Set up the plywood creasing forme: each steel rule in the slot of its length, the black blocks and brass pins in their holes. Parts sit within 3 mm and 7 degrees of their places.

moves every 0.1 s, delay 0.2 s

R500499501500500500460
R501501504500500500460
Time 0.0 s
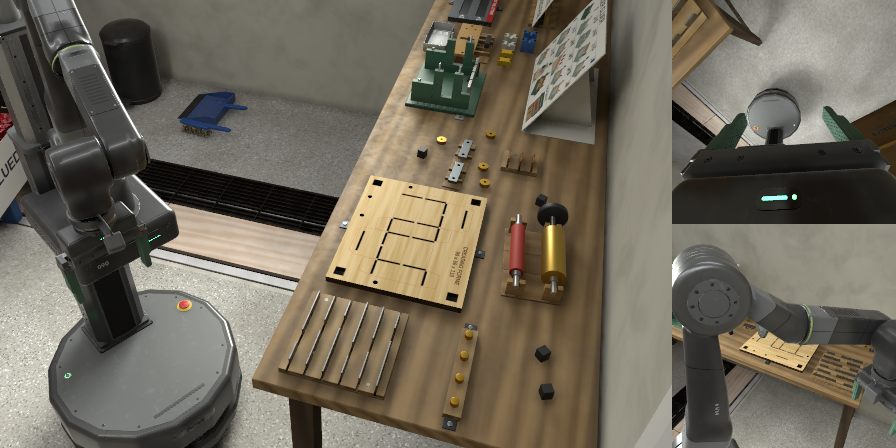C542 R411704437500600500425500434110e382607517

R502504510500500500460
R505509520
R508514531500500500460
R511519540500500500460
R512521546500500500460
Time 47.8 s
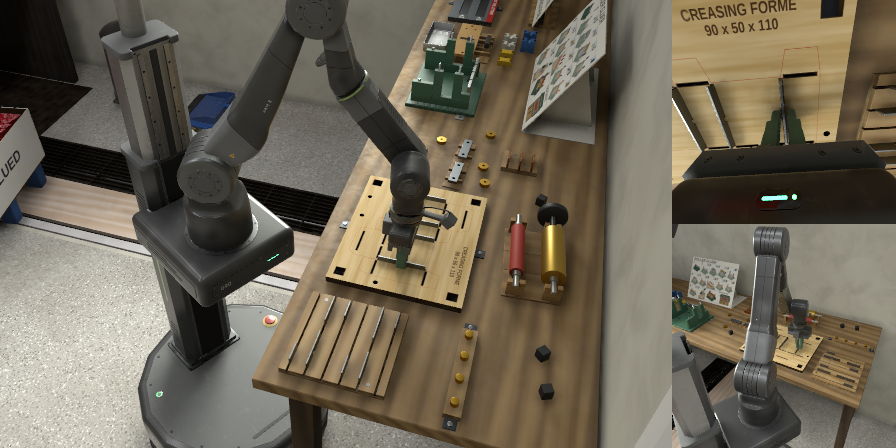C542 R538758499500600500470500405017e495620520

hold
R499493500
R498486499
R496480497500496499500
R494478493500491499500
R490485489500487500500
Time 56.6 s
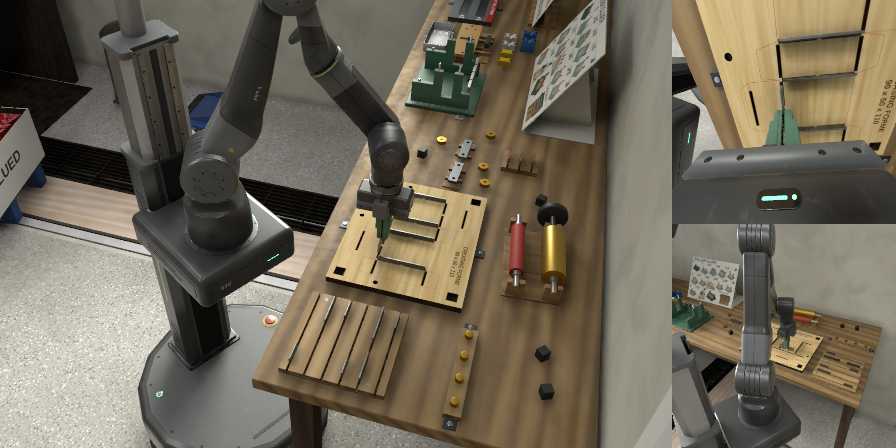C542 R528752514500600500595500469002e484614528

R499507500
R499507499
R499507499
R499506500
hold
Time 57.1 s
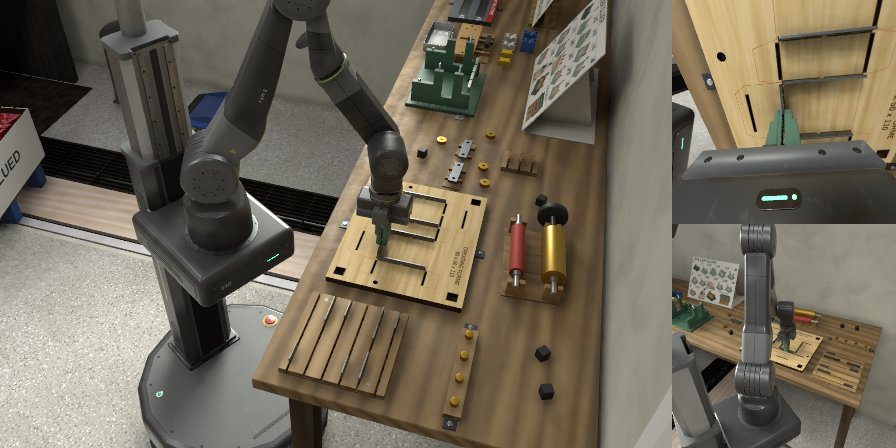C542 R528757514500600500595500469002e489616528

hold
R499501500500500500515
hold
hold
hold
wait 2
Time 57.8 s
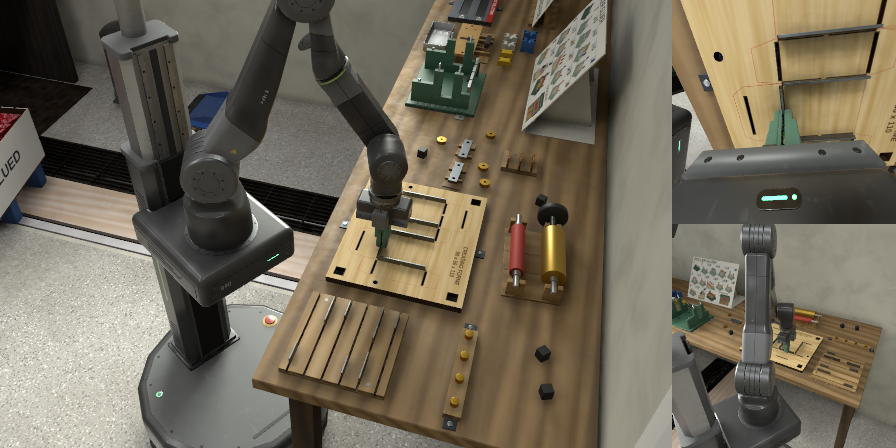C542 R528758514500600500595500469017e489617528

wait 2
R499494499
R499488498
R498482492
R498478485
R497484473
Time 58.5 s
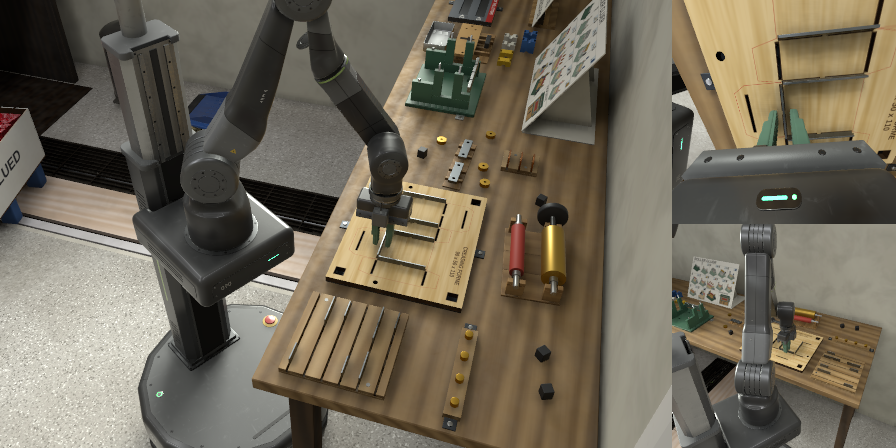C542 R528755514500600500595500469017e485614527

R496492463
R496497455
R495499451
R494500450
R495500450
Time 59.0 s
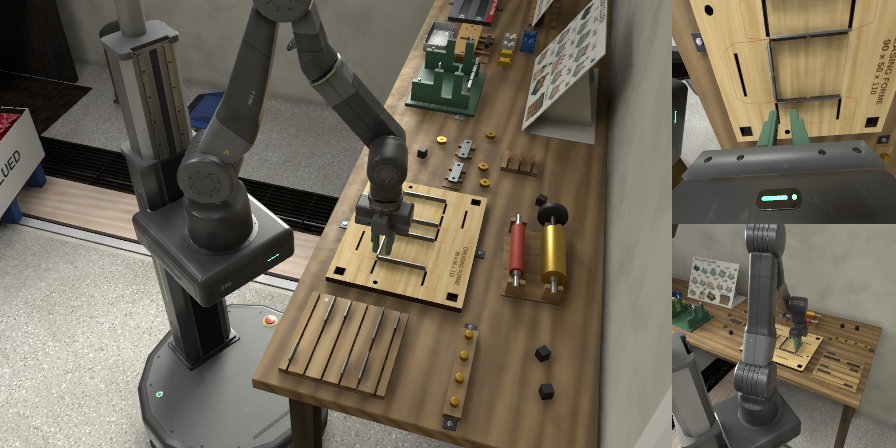C542 R527749495500600501595500469017e482613517

R495500450
R495499451
R495499456
R496500463
R497503474
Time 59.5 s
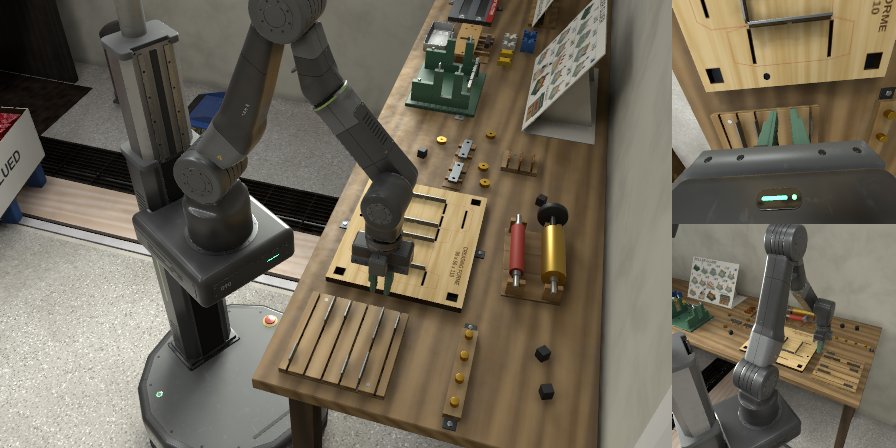C542 R524749467500600501595500469017e483616503

R498505485
R499503494
hold
hold
hold
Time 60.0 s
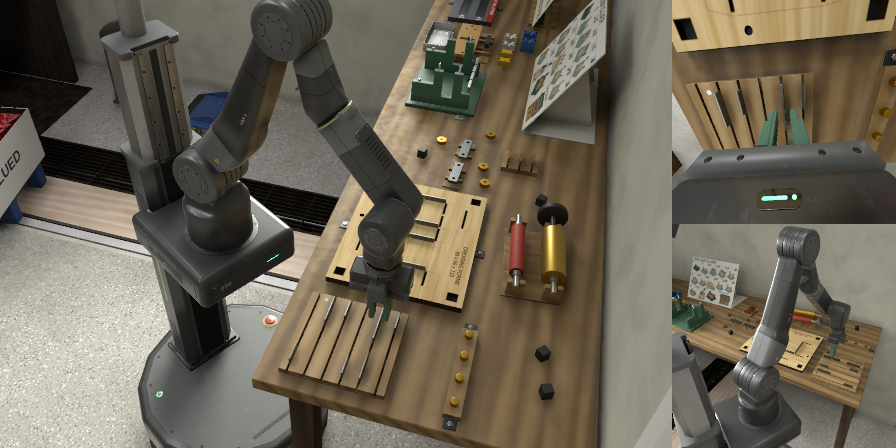C542 R523751457500600500595500469017e485618498

hold
hold
R499499502
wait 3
R499504500
R499509500
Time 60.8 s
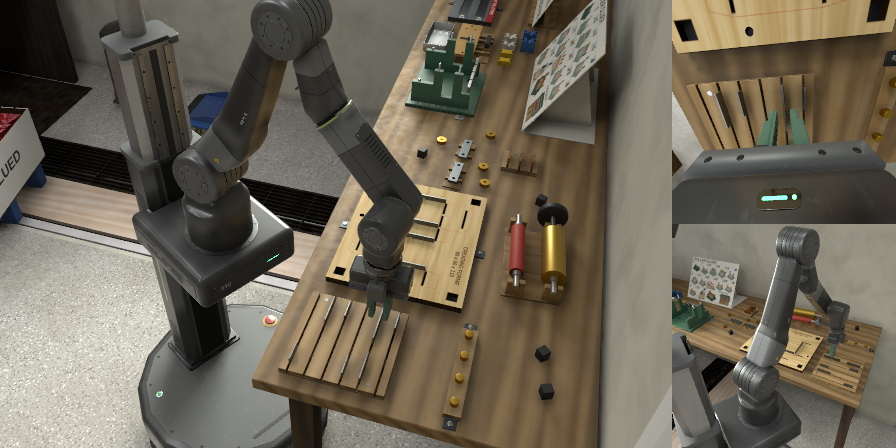C542 R523751458500600500595500469017e485618498

R499512500
R499512500
R499510500
R499506501
R500502500
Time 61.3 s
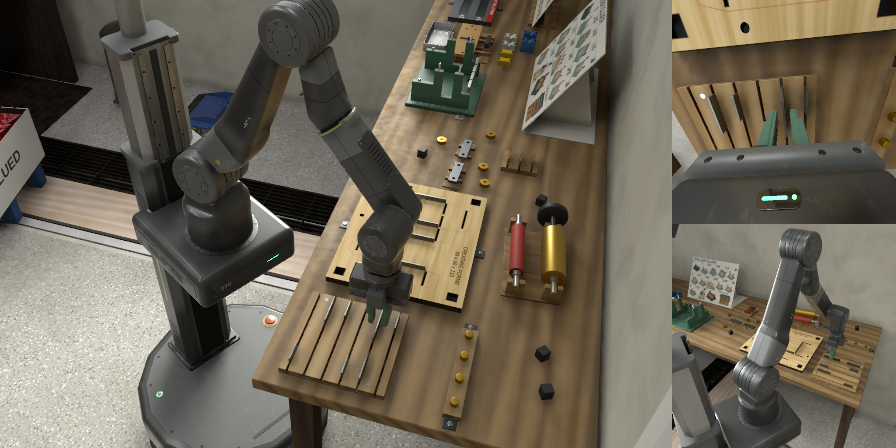C542 R523756458500600500595500469017e489621496

hold
hold
R499500501500500500483
hold
hold
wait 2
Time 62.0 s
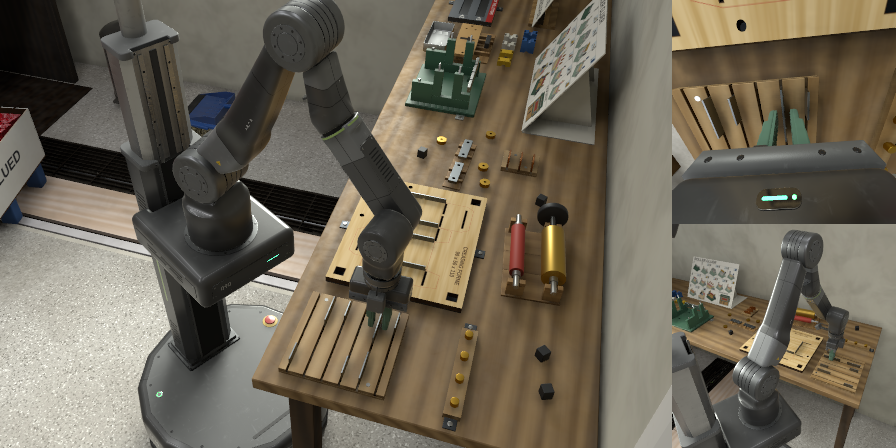C542 R523758458500600500595500469017e489621496

hold
hold
hold
R499493500
R499486501
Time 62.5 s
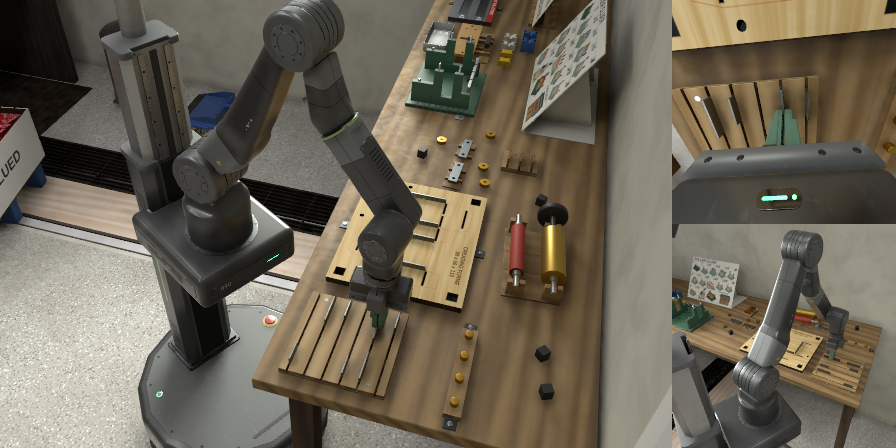C542 R523758458500600500595500469002e489621496

R500479503
R502475507
R507481515
R512491526
R518497537
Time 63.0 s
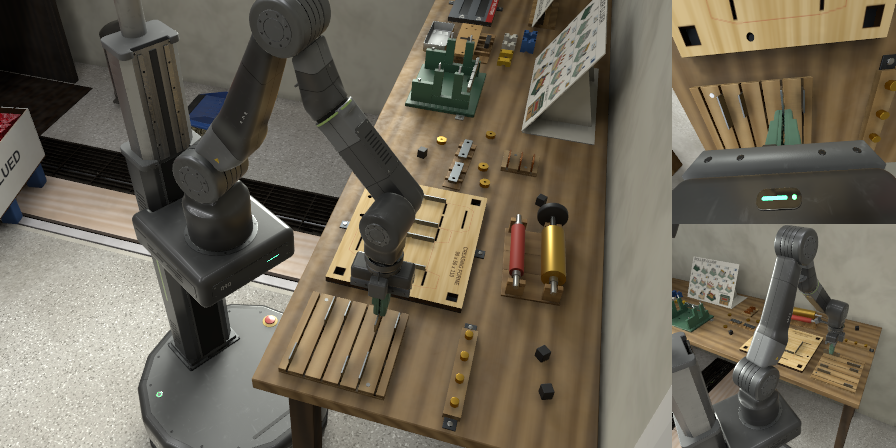C542 R525748461500600500595500469002e483617501

R522499544
R523499547
R523499548
R524499548
R524500548
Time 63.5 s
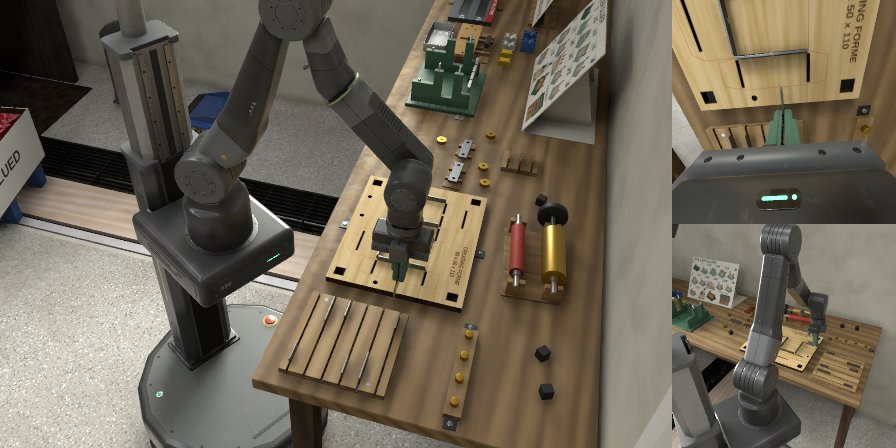C542 R537747484500600500595500469002e487616513

R524500547
R523499547
R523499547
R523499547
R524499547
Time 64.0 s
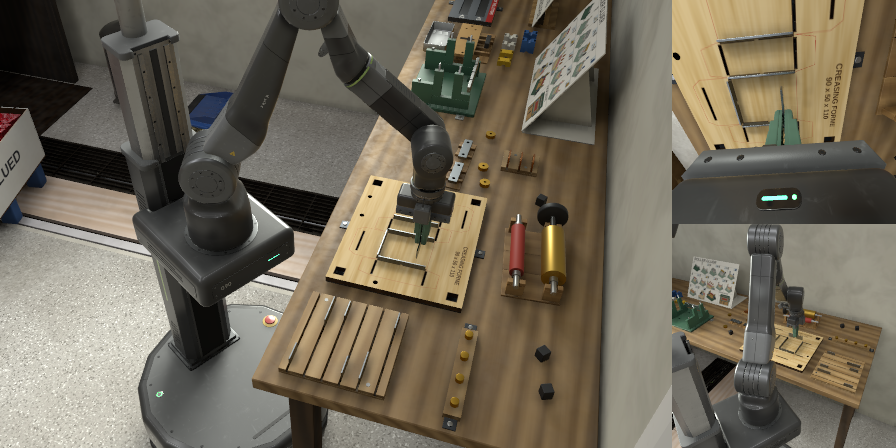C542 R551747511500600500595500469002e492618526

R523500547
R521502543
R518505536
R513508525
R508510515
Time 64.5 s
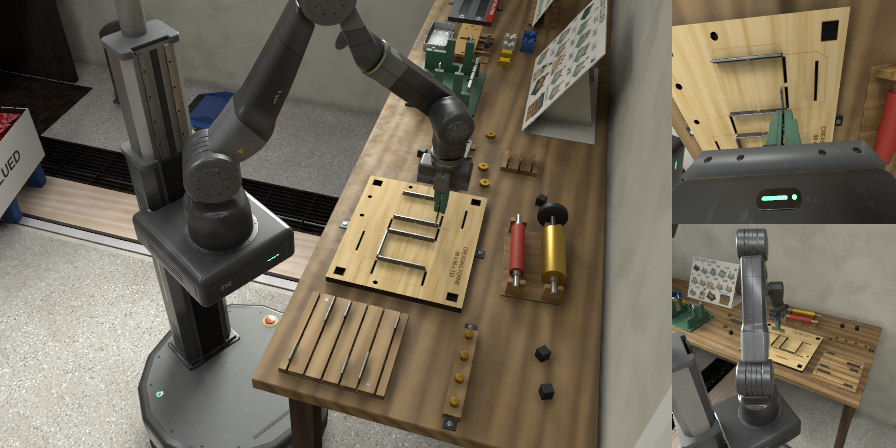C542 R563748535500600500595500469002e498623538

R502507507
hold
R499499499
hold
hold
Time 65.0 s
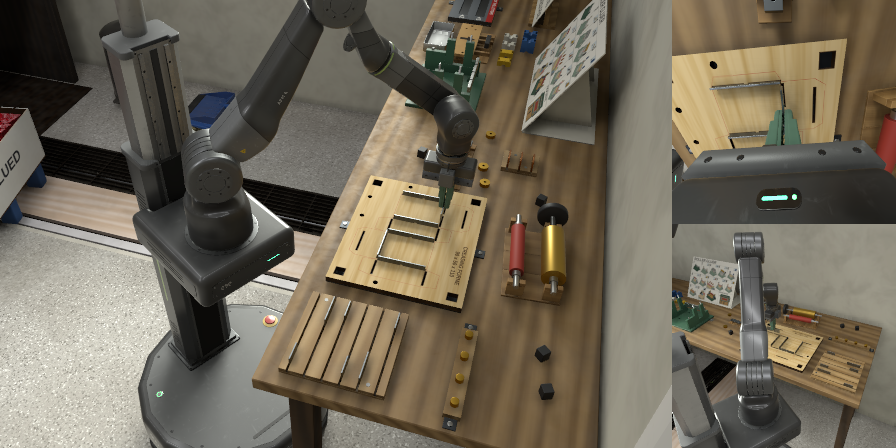C542 R565751540500600500595500469002e501625541

hold
R499499499
hold
R499499499
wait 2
R499503499
R498507499
R499509500
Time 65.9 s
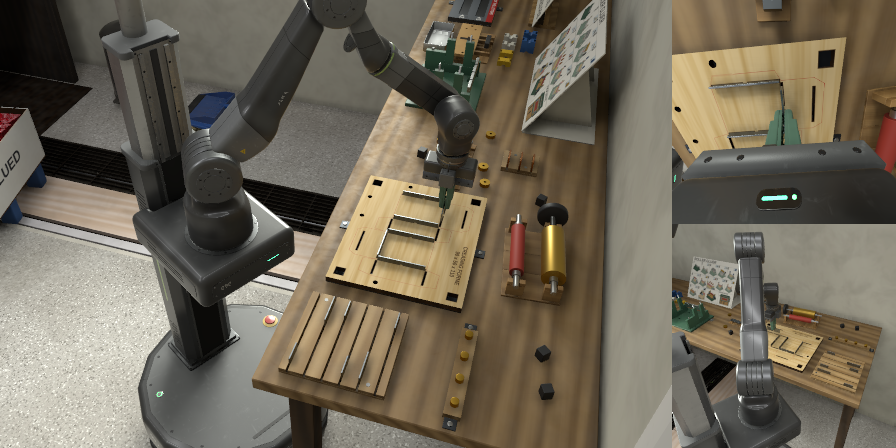C542 R565752539500600500595500469002e502626541

R499508500
R499507500
R499507500
R499507500
R499506499
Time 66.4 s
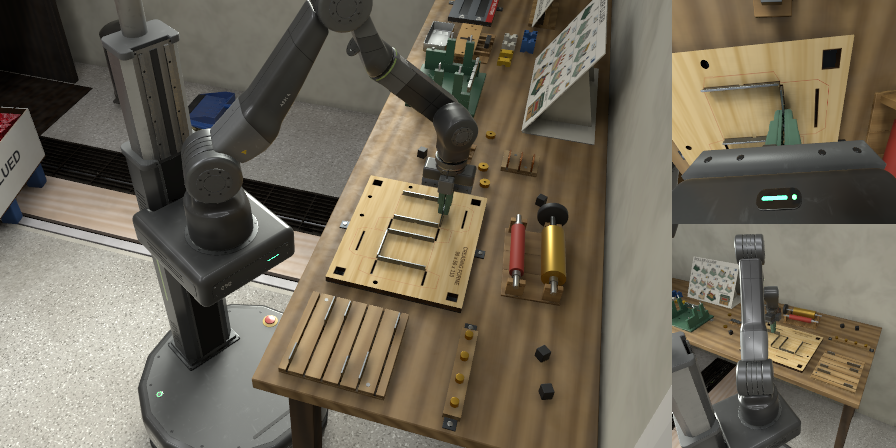C542 R565757539500600500595500469002e504628541

hold
hold
R499501500500500500515
hold
hold
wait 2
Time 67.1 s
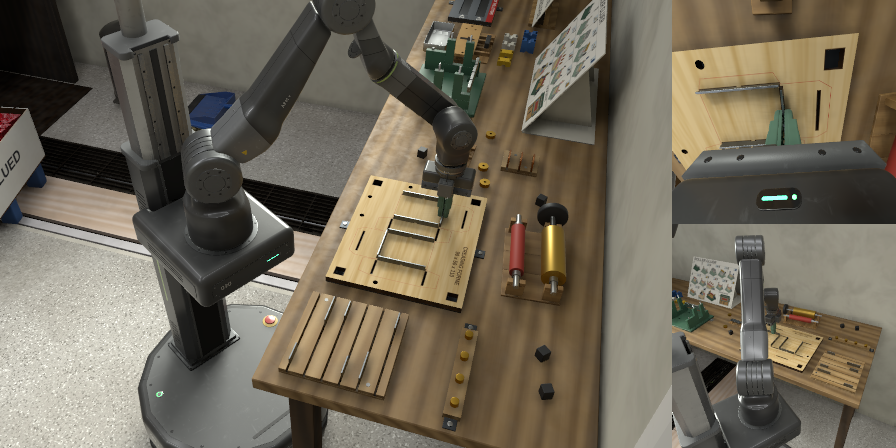C542 R565758539500600500595500469002e505629541

hold
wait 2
R499494499
R497487498
R493480493
R487478486
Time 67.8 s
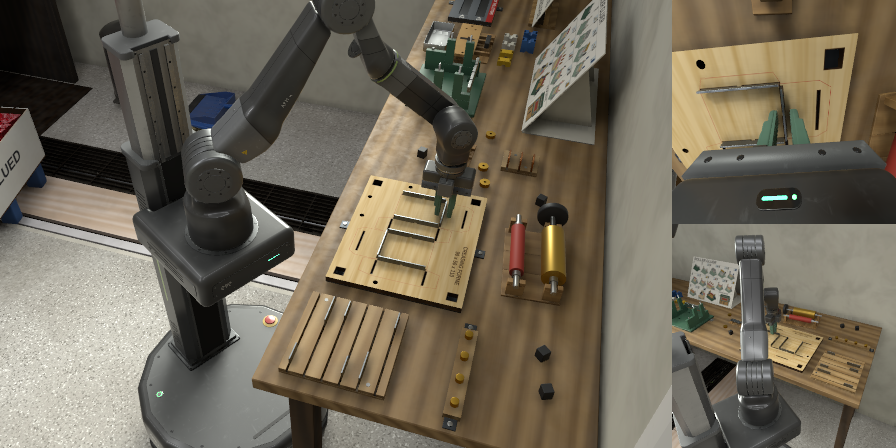C542 R565756539500600500595500469017e504627541

R478483477
R471492469
R467497464
R465499461
R463500460
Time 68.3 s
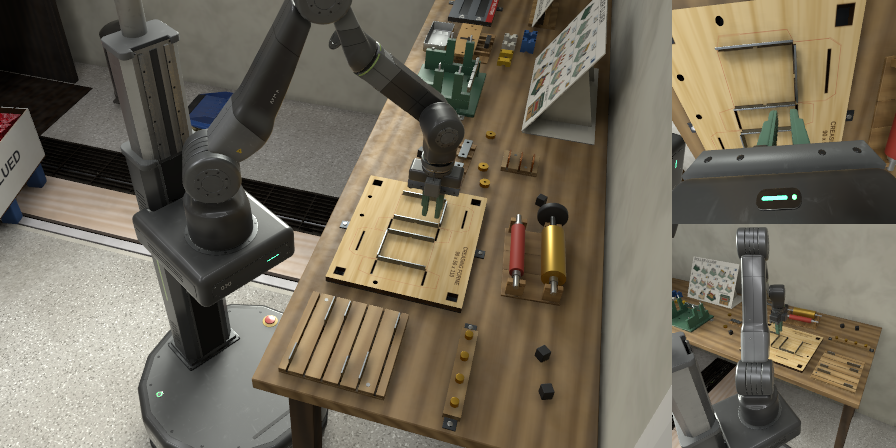C542 R552749525500600501595500469017e493619533

R463500460
R464499461
R464499461
R463500460
R463500460
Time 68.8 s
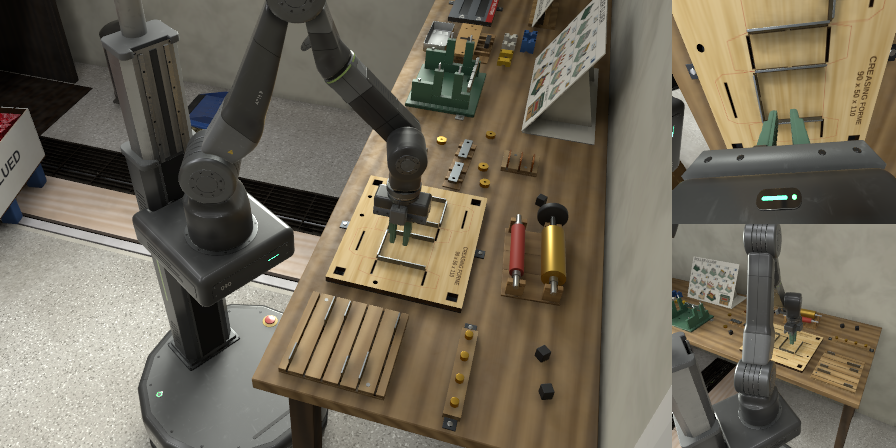C542 R533749503501600501595500469017e484614522

R463500461
R463499461
R464499460
R465499461
R467500464
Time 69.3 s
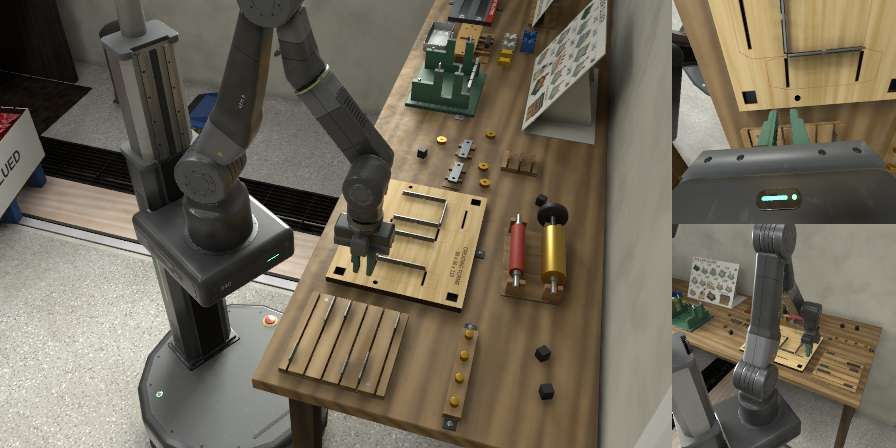C542 R513749481501600501595500469017e475611511

R472500469
R480503478
R488505487
R495503494
hold
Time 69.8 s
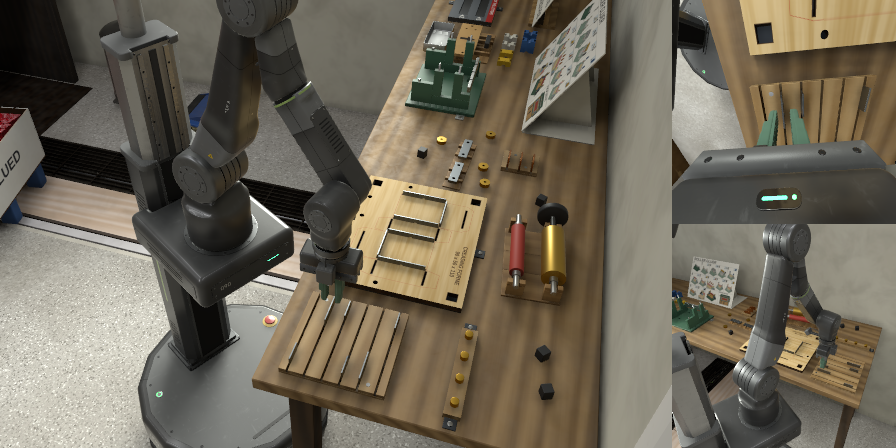C542 R500750467500600501595500469017e472611503

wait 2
R499500500
R499503500
R499507501
R500510501
R500512500
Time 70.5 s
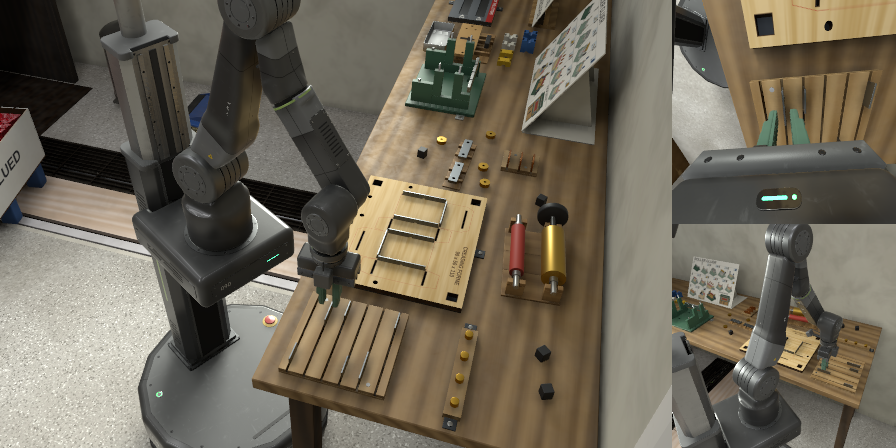C542 R499752466500600500595500469017e473612502

R499511500
R499509500
R499505501
hold
R500500500
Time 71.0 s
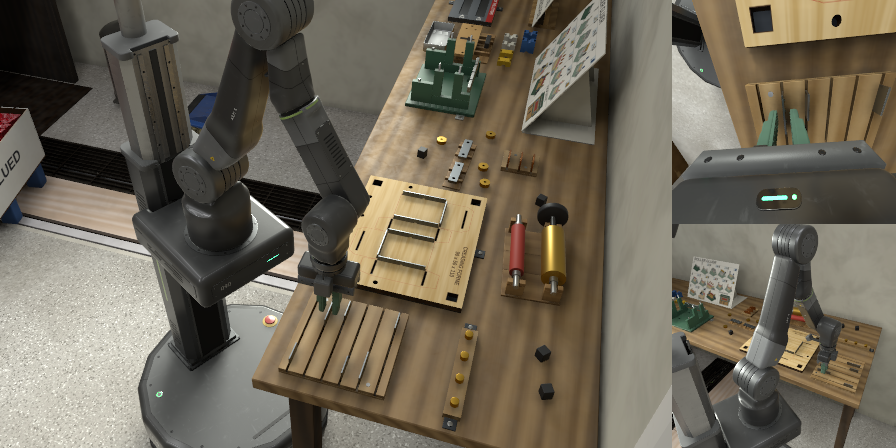C542 R499757466500600500595500469017e478615499

R500500500500500500483
hold
hold
hold
hold
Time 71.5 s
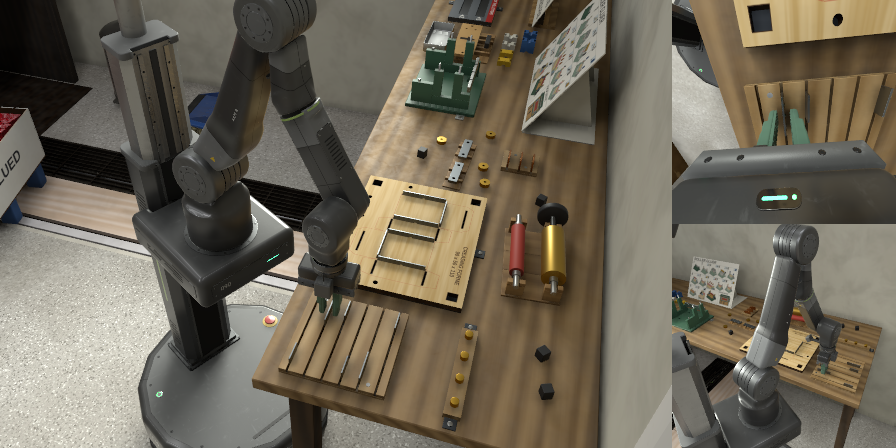C542 R499758466500600500595500469002e478615499

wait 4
R500499501
hold
hold
hold
R499494500
R499487501
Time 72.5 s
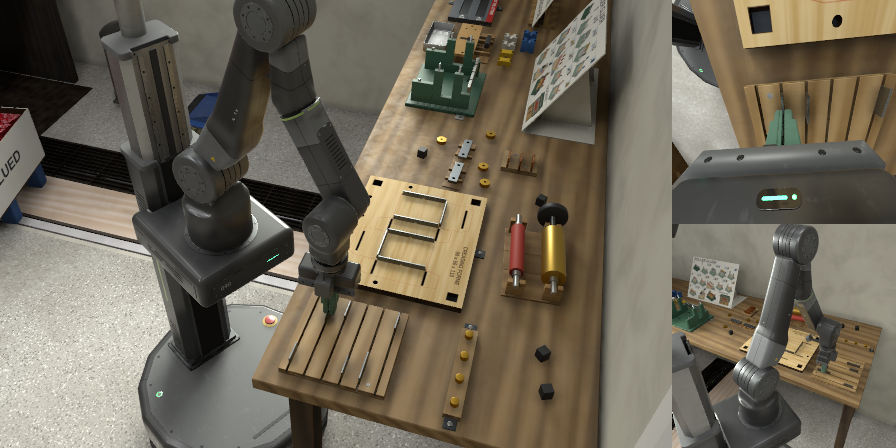C542 R499757467500600500595500469002e478615499

R500480503
R501476506
R504481516
R508490526
R512497537
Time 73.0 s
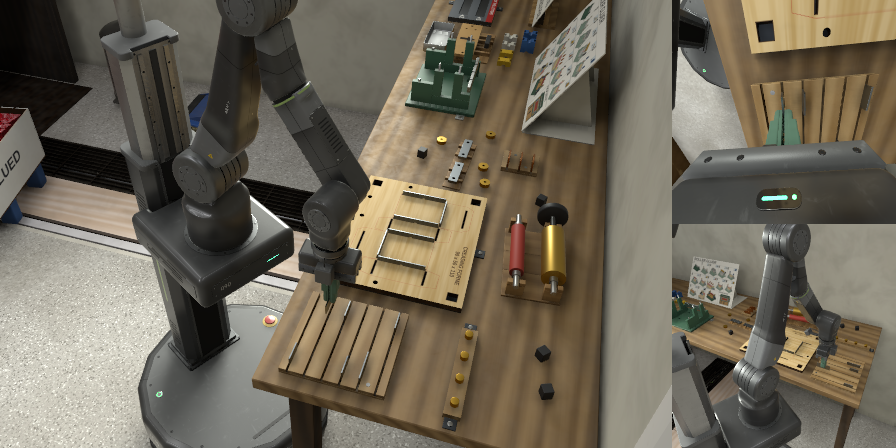C542 R500748470500600500595500469002e470610507

R514499545
R515500550
R516500550
R516500550
R516500549
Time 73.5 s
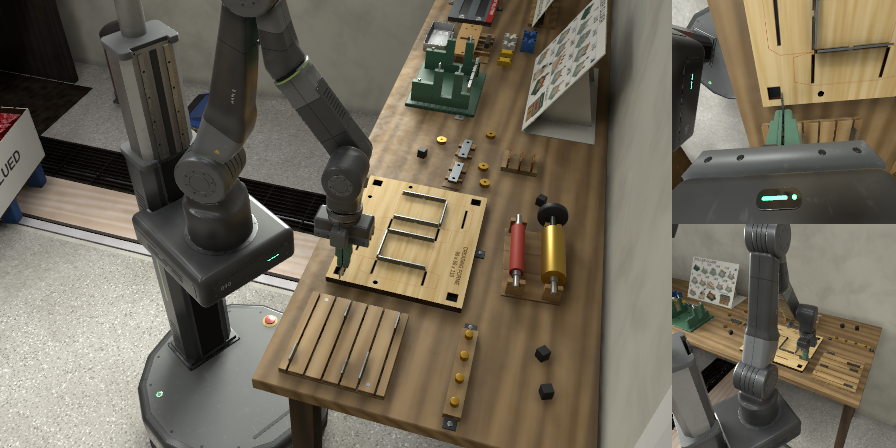C542 R508747494500600499595500469002e469608519

R514502545
R512505539
R509509527
R506511516
R503507507
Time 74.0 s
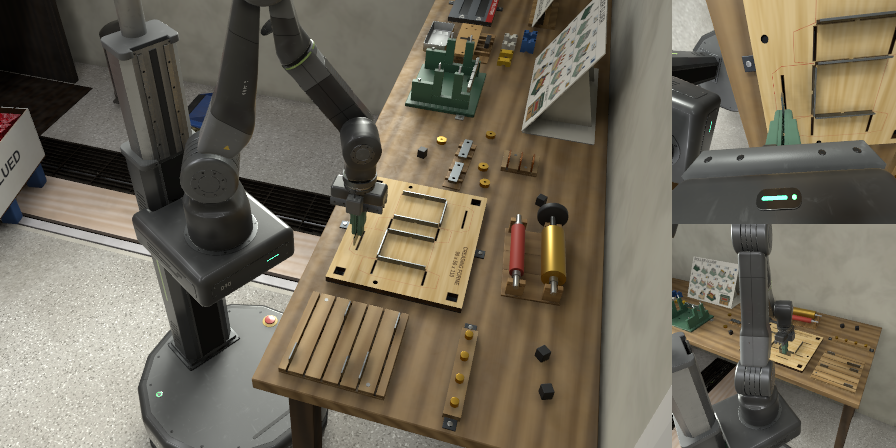C542 R515749516500600500595500469002e473609529

hold
hold
hold
hold
hold
hold
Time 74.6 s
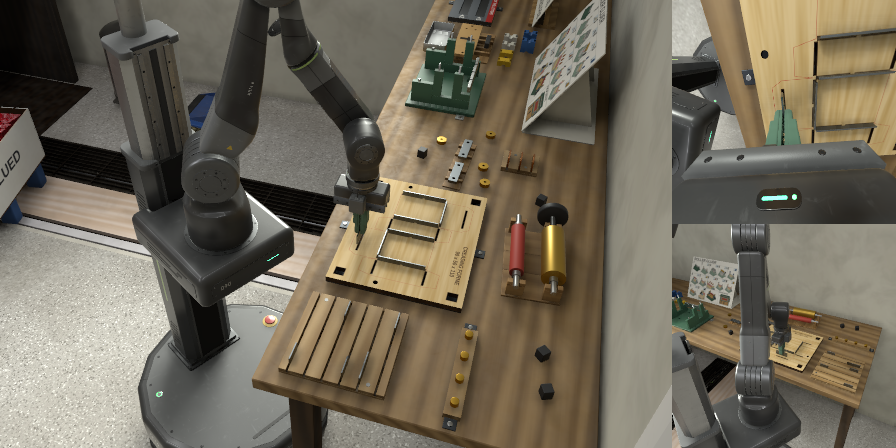C542 R516751518500600500595500469002e475610530

hold
R499504498
R499508498
R499509498
R499508499
R500507500
R499507500
R499507499
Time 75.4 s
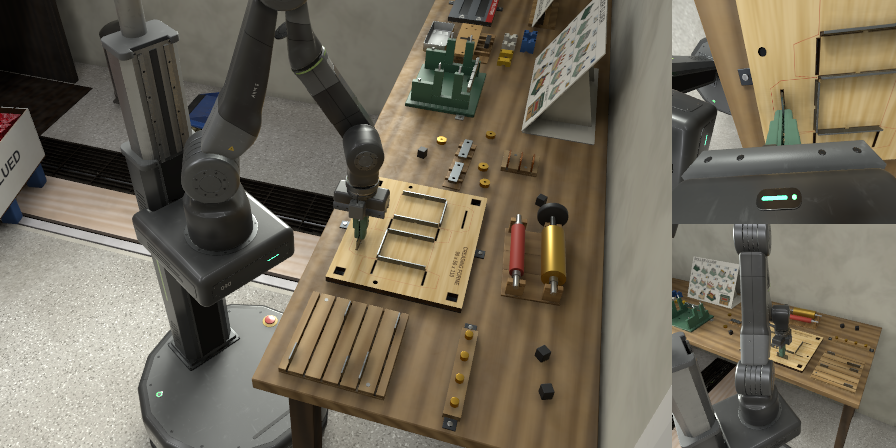C542 R516755518500600500595500469002e481613530

R499506499
hold
R499501499
hold
hold
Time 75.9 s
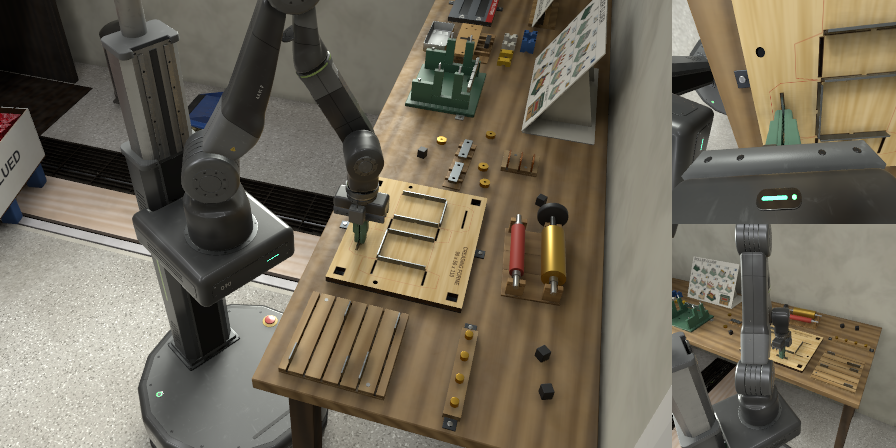C542 R516758518500600500595500469002e484614530

R499501499500500500516
hold
hold
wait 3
R499494500
R499487498
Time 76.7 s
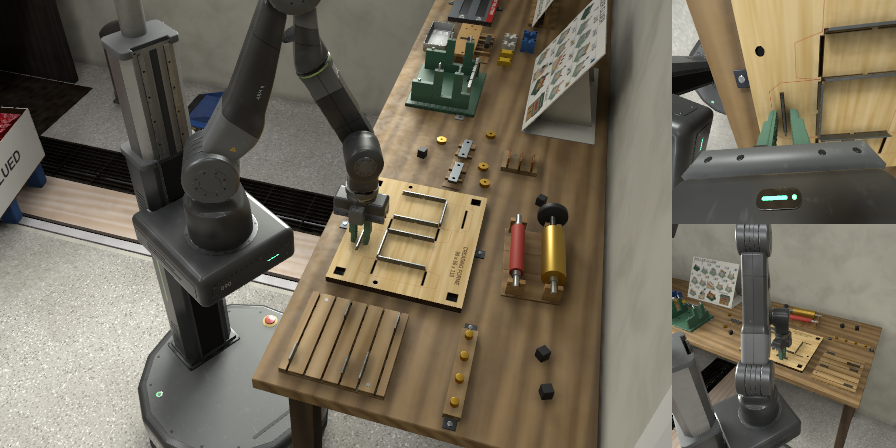C542 R516759518500600500595500469018e484614530

R499481491
R499478482
R499484469
R499493458
R499498451
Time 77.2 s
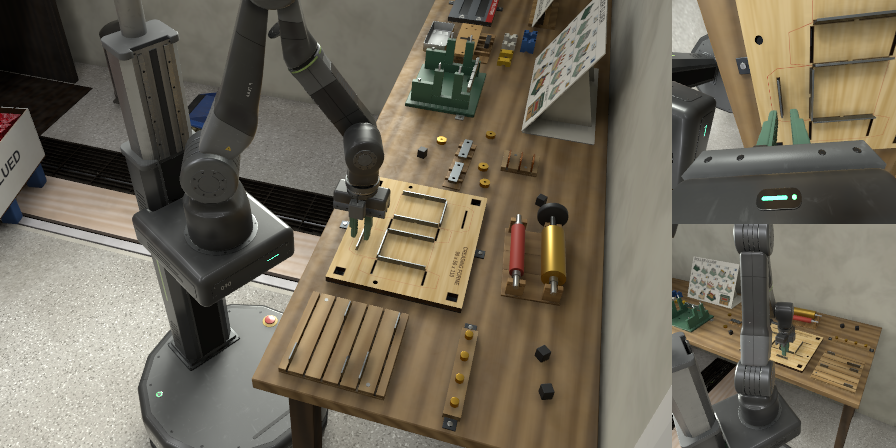C542 R516750510500600501595500469018e474610525

R499500448
R499500447
R499500446
R498500446
R498501446
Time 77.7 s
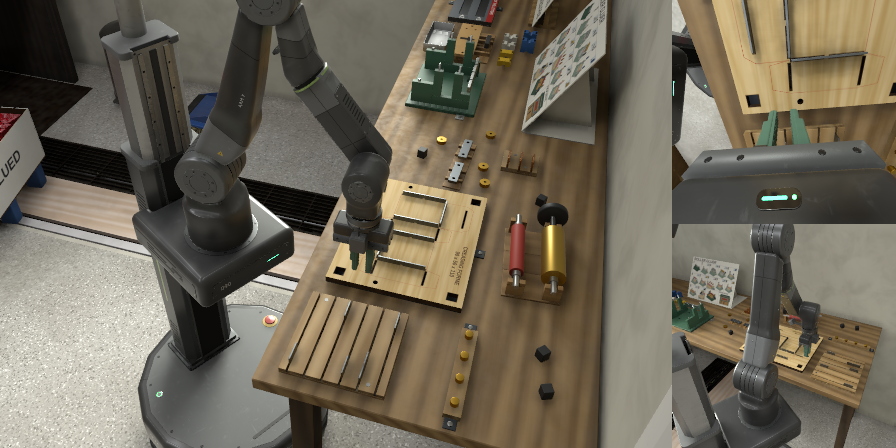C542 R516749482500600501595500469018e477612512

R499501447
R499500447
R499500447
R499500448
R499500452
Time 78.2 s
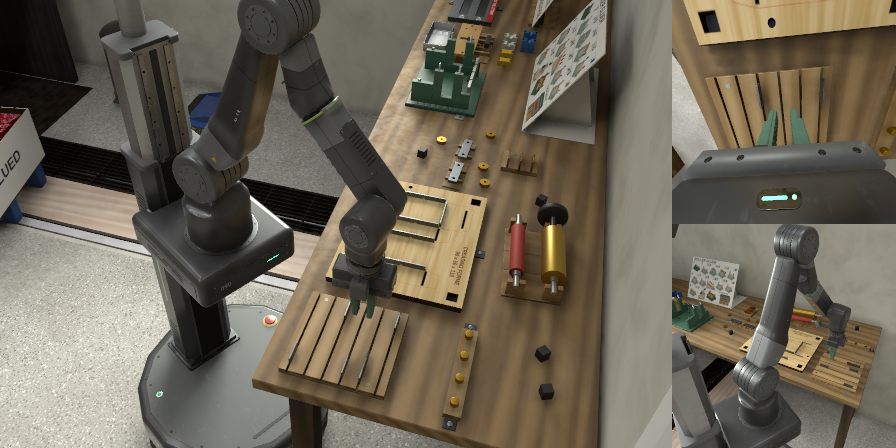C542 R515749452500600501595500469018e480617496

R498500459
R498502472
R499504484
R500503493
hold
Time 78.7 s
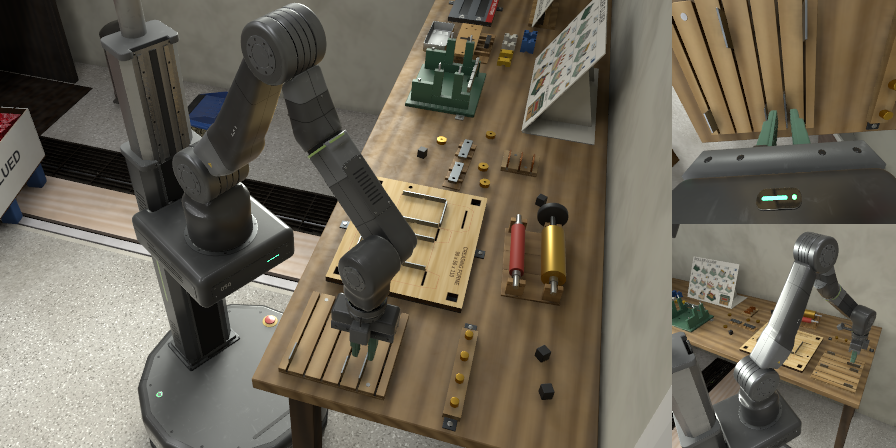C542 R515750433500600501595500469018e482622484

hold
hold
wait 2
R499499502
hold
hold
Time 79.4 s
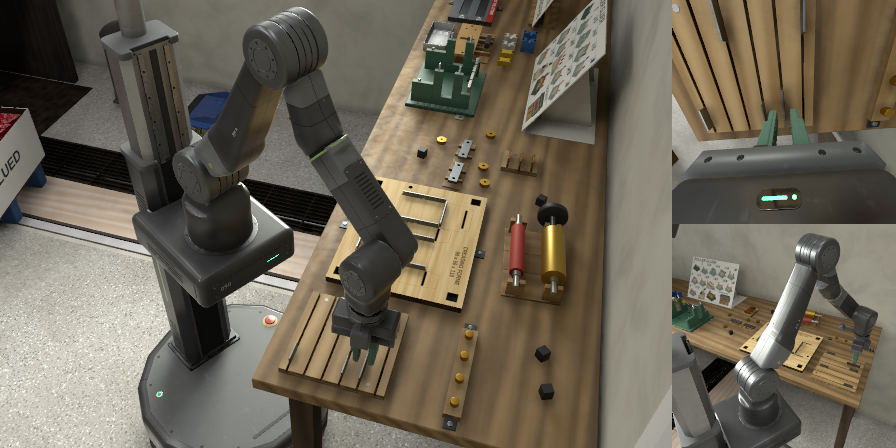C542 R515751432500600500595500469018e483622484

hold
R499504501
R499509501
R500512500
R500512500
R499510501
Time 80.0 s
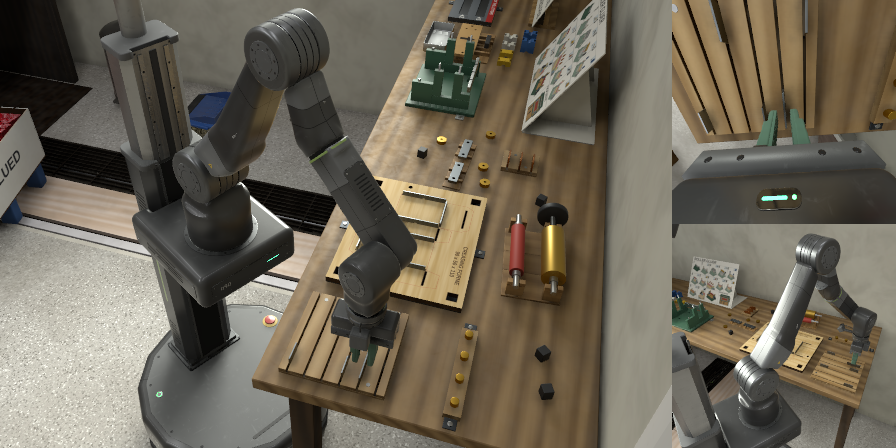C542 R515753433500600500595500469018e484624483

R499506501
hold
hold
R499500501500500500482
hold
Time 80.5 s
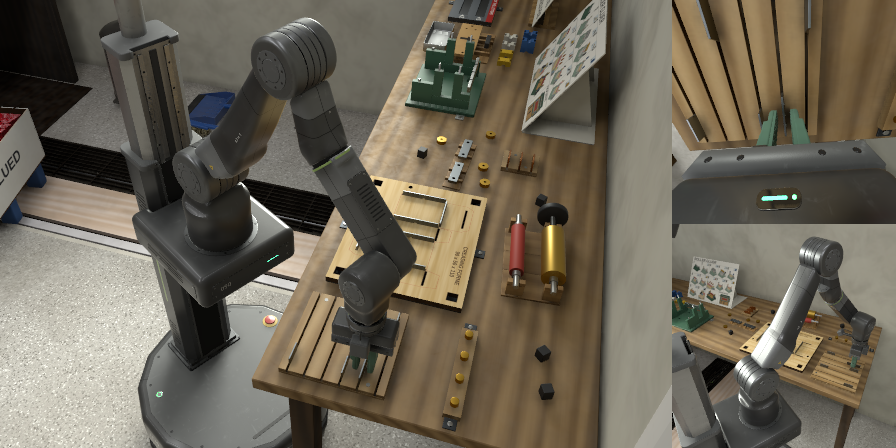C542 R515758433500600500595500469018e486625481

hold
hold
hold
hold
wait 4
R500493500
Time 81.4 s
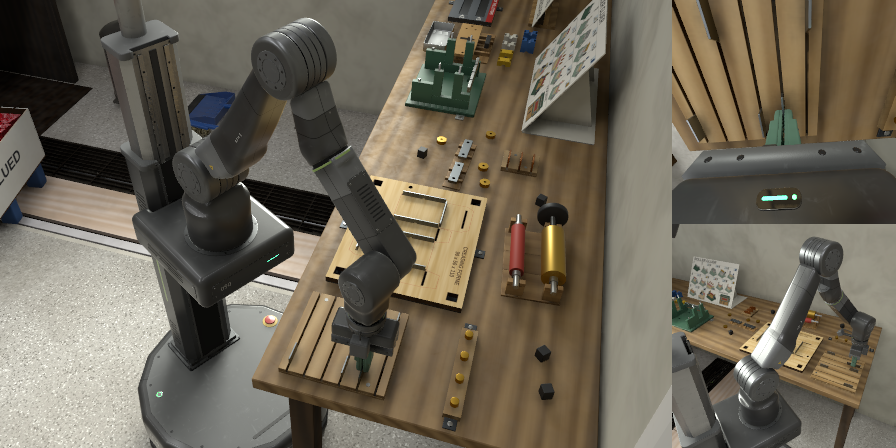C542 R515758433500600501595500469002e486625481

R500486501
R501478503
R503475507
R509482517
R516491528
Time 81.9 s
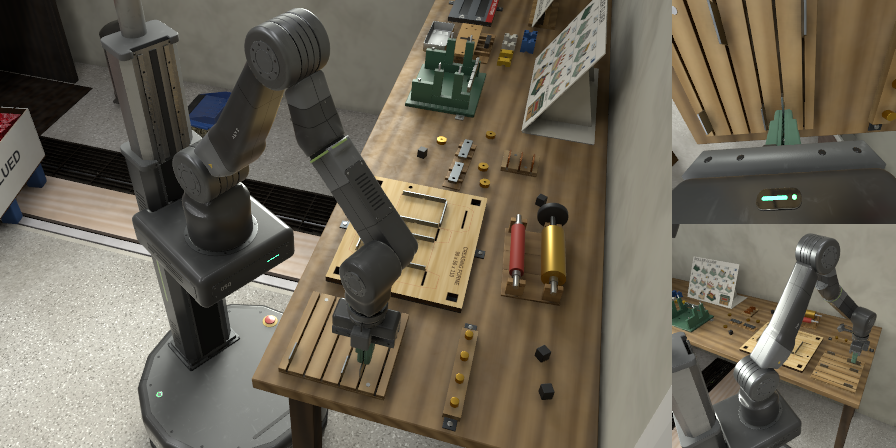C542 R516749434500600500595500469002e482621486

R522497538
R526499544
R528499547
R527499548
R527499548
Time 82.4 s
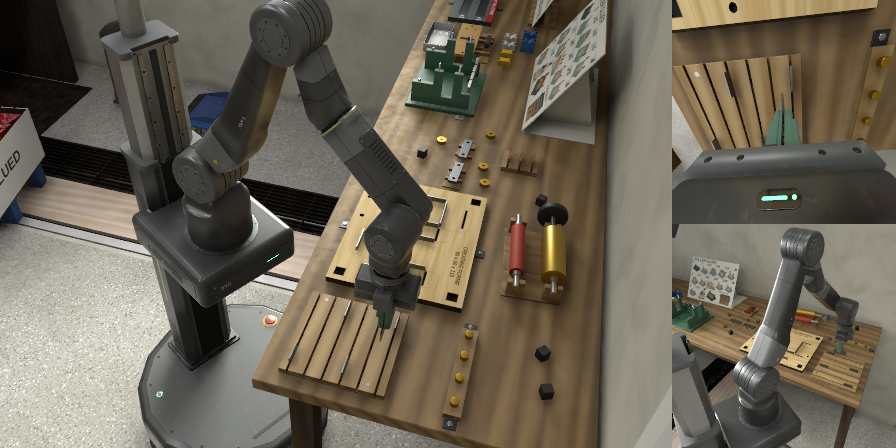C542 R529747455500600500595500469002e486619498

R528499548
R528500547
R527500547
R527499547
R528499547
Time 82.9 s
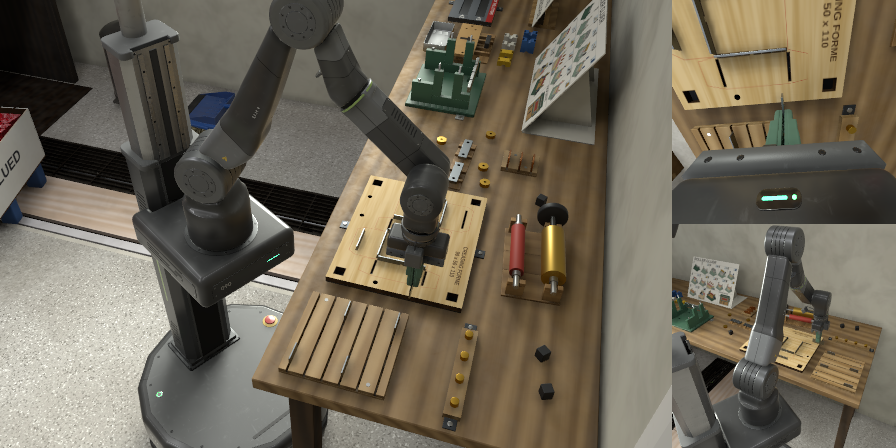C542 R544747481500600500595500469002e491619511

R527499547
R527499547
R527500547
R527499547
R528499547
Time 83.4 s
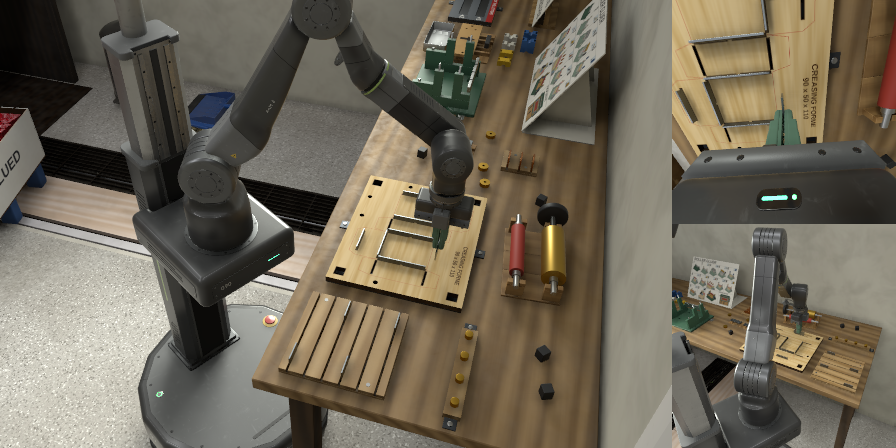C542 R560747507500600500595500469002e498622524

R527499546
R524502542
R521504537
R515508526
R509510515
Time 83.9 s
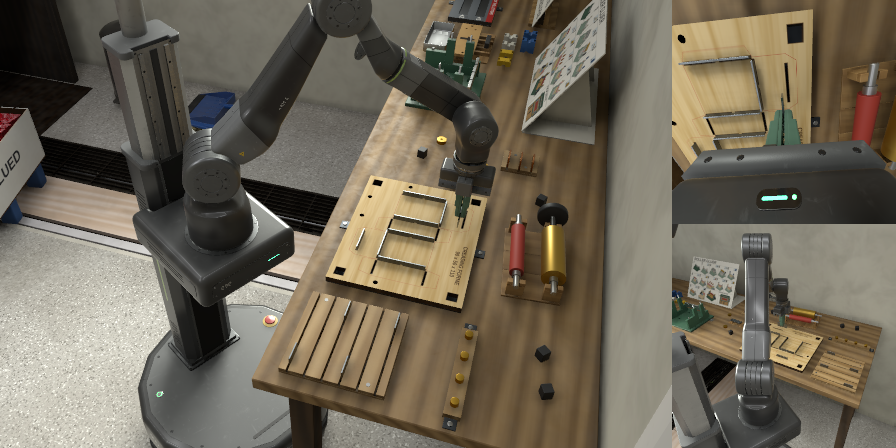C542 R575748532500600500595500469002e505628537

R503507506
R500502502
hold
hold
hold
hold
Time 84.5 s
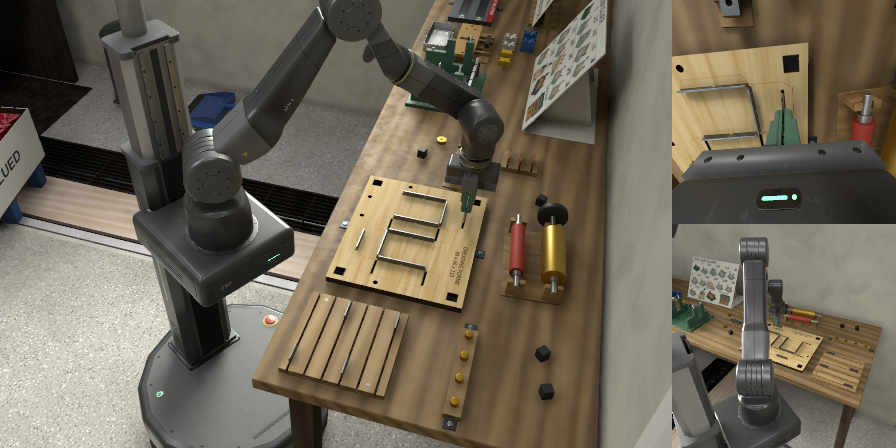C542 R577752536500600500595500469002e508631539

R499499499
hold
R499499499
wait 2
R498503500
R498507500
R499508500
R499507499
R499507499
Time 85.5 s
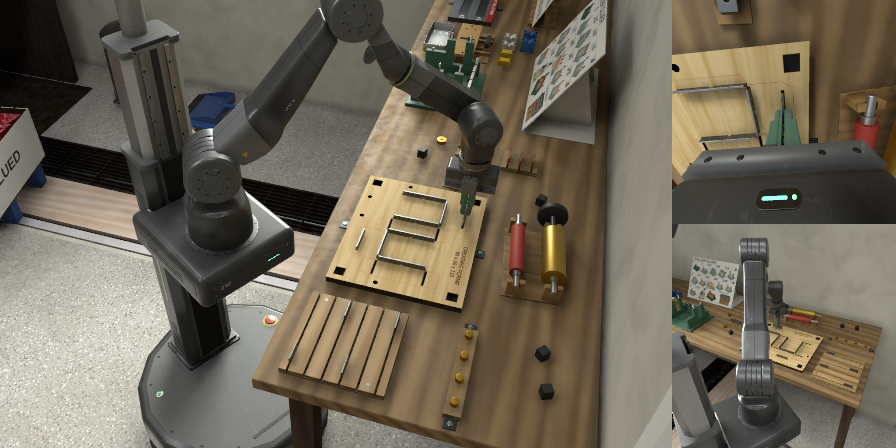C542 R577754536500600500595500469002e509632539

R499507500
R499507500
R499505500
R499502500
hold
